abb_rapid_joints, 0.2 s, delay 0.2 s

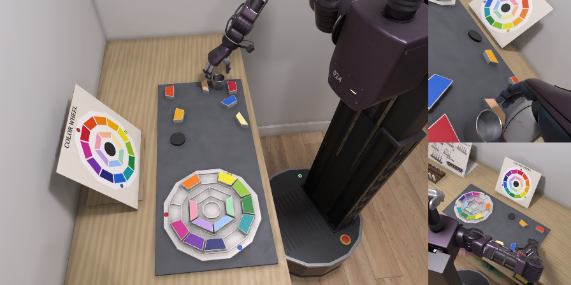R joints 71 108 -118 118 28 -15 53, 280 -424 73, 0 0 -100, 100 2 0, 64, tips 12 1 105, 20 78 105, 5 77 105, -8 33 55, -18 33 50. Torso joints 734. Base. Camera 661 407 893, -23 -54 -81, -91 41 -2
MoveAbsJ [70.7,107.9,-117.7,118.5,28.4,-15.0,53.1], vmax, fine, tool0;
g_MoveTo 63.6;
Set_thumb [12.3,1.2,104.6];
Set_index [20.1,77.5,105.2];
Set_middle [5.3,77.2,104.9];
Set_ring [-8.0,33.3,55.2];
Set_little [-18.2,33.2,49.6];
Set_torso [734.5];
Set_base [0.0,0.0,0.0];

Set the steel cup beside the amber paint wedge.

MoveAbsJ [79.9,105.7,-128.9,114.9,21.2,-14.0,58.5], vmax, fine, tool0;
g_MoveTo 63.8;
Set_thumb [12.4,0.6,104.6];
Set_index [20.0,77.8,105.3];
Set_middle [5.3,77.4,104.9];
Set_ring [-8.0,33.3,55.3];
Set_little [-18.1,33.2,49.7];
Set_base [0.1,0.1,0.0];
